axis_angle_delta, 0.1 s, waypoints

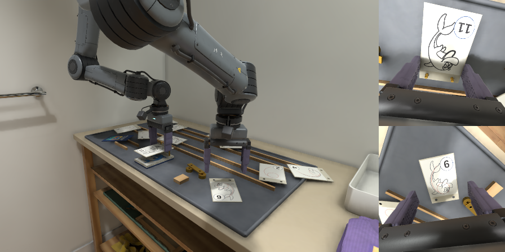R 110 -296 81, 0 0 -100, -70 71 1, 94. L 117 11 61, 0 0 -100, 1 100 0, 79. Base. Camera -378 -634 372, 68 68 -28, 71 -71 1

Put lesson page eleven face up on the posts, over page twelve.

right position: 0.0 0.0 0.0
left position: 0.0 0.0 -0.8; rotation: 0.19 0.27 -0.95 0.4; gripper: 7.1
base: 0.0 0.0 0.0
